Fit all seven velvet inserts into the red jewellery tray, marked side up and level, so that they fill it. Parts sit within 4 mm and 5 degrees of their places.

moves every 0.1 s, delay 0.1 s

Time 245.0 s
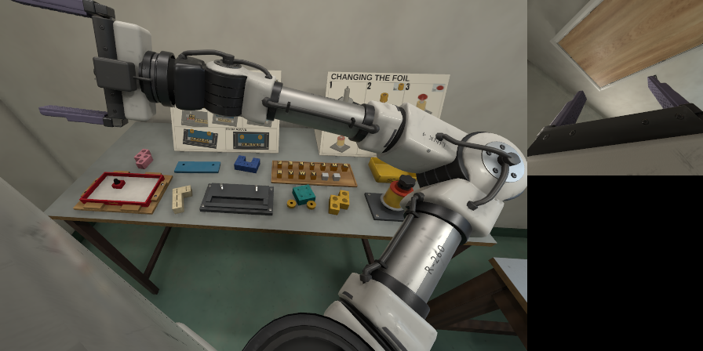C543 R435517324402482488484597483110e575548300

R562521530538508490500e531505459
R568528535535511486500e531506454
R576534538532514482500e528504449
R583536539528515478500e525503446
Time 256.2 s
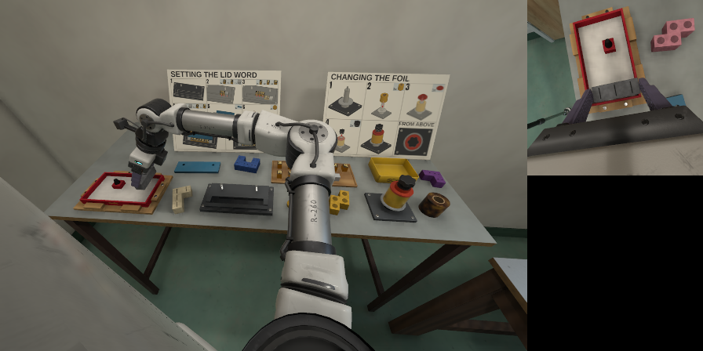C543 R408609366450587504508500600081e524559333

R503507500500499499500
R501508499
R500508499
R500508500
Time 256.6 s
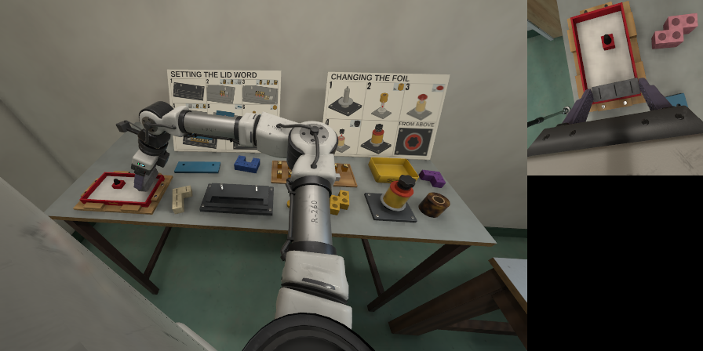C543 R409612365451587504507500600081e524560334

R501508501
R501508500
R501508500
R501508501
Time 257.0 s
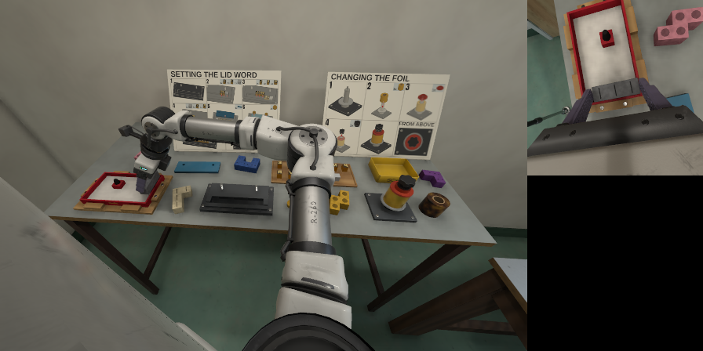C543 R409615365451587504507500600081e524562334

R501507502
R501507501
hold
hold
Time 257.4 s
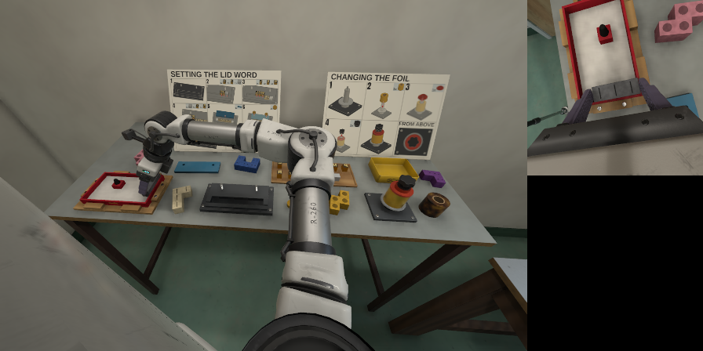C543 R410618366451587504507500600081e525563334

R500502500500500500510
R500502500500500500509
hold
hold
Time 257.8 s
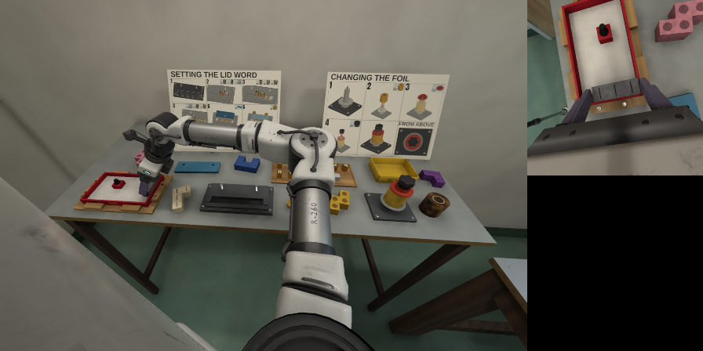C543 R410618366450587504507500600091e525563334

R500498500
R500490500
R502481499
R511473495500496499500
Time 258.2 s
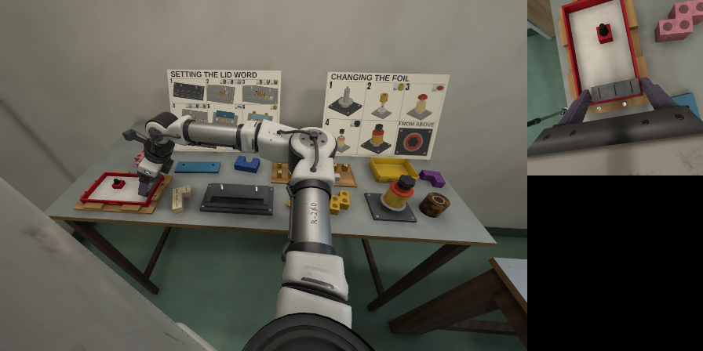C543 R410616366451587504507500600090e525562334

R523471490500492499514
R537478485500487499500
R546489481499483498500
R550499479499482498500
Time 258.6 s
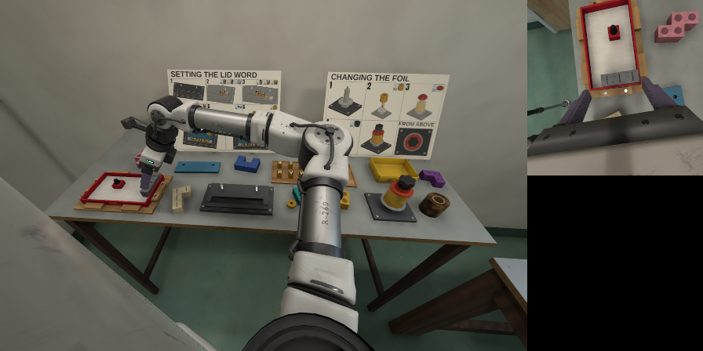C543 R421606361452587498494500600090e536560331

R547506480500482498500
R536513485500486498500
R523517490499491499500
R511513495499496499500
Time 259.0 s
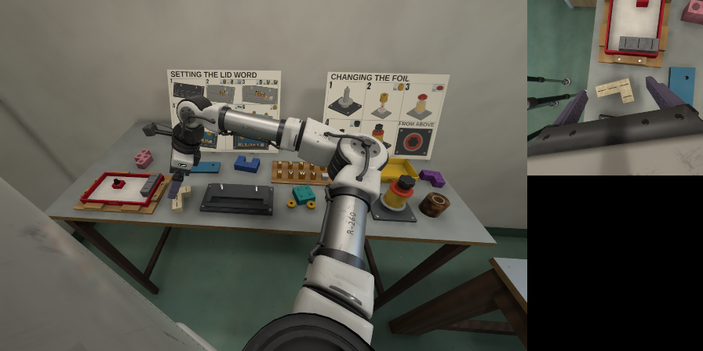C543 R437608354455589487473500596104e547565327

hold
hold
R500500500
R499501500500500500491
R495507499
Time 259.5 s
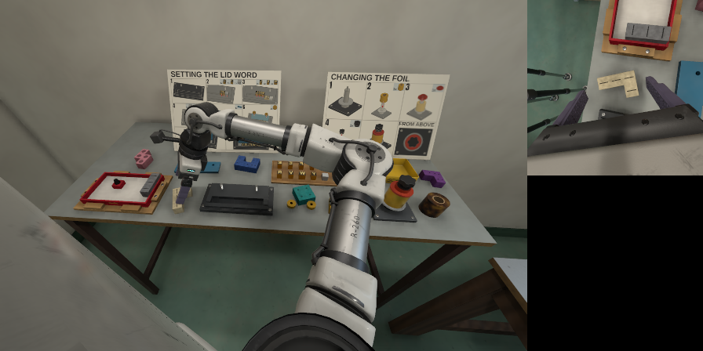C543 R439611353456589485471501596104e548565326

R490513498
R489517498
R491517498
R495516499
